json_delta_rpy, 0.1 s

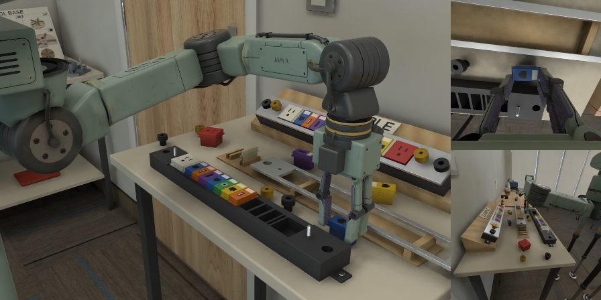R 562 -346 43, 0 0 -100, 10 -99 0, 44. Base. Camera 51 -738 438, 55 73 -40, 80 -61 -2

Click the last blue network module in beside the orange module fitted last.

{"arm": {"position": {"x": -0.6, "y": 0.8, "z": 2.5}, "rotation": {"roll": 0.1, "pitch": 0.0, "yaw": 0.5}, "grip": 0.28}}
